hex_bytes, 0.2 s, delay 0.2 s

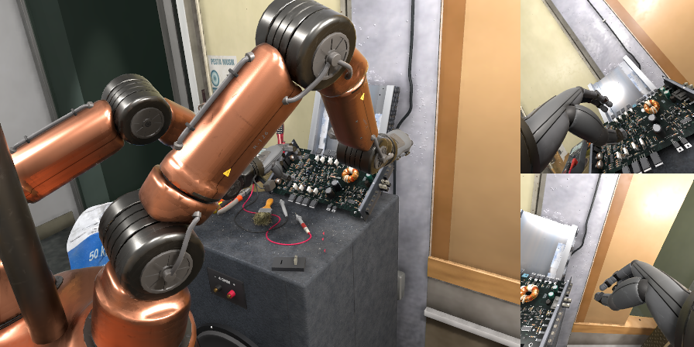R 242 380 931, 6 72 69, 83 -42 37, 0, tips 13 30 104, 13 48 105, 5 37 62, -9 34 55. L 40 441 1061, 64 64 42, -34 73 -59, 43, tips 13 -11 104, 20 -67 105, 5 -67 105, -8 -34 56. Camera 579, -4 39 92, 99 10 0

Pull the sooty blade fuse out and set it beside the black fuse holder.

82787192893E76D6ECFE18008008008008008008008008008008008008A37B28D879673495775A800800800800800800800800800800800800
